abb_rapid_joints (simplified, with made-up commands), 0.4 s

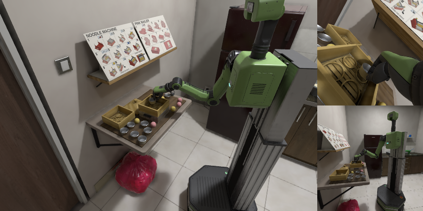R joints 7 18 113 -70 13, 551 -286 115, 24 -18 -95, 95 -15 27, 0, tips 15 42 124, 17 54 126, 7 45 62, -11 43 56. Torso joints 735. Base. Camera 393 813 828, 10 -82 -57, -99 -12 -1
MoveAbsJ [7.5,18.2,112.8,-70.0,13.2], v10, fine, tool0;
g_MoveTo 0.0;
Set_thumb [14.9,42.5,124.2];
Set_index [17.3,54.0,125.5];
Set_middle [6.5,44.7,62.4];
Set_ring [-10.8,43.3,56.0];
Set_torso [735.3];
Set_base [0.0,0.0,0.0];

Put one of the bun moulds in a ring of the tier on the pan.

MoveAbsJ [5.9,18.1,110.3,-65.9,13.6], v60, fine, tool0;
Set_thumb [20.5,64.4,115.0];
Set_index [20.3,32.1,115.3];
Set_middle [6.5,44.7,62.3];
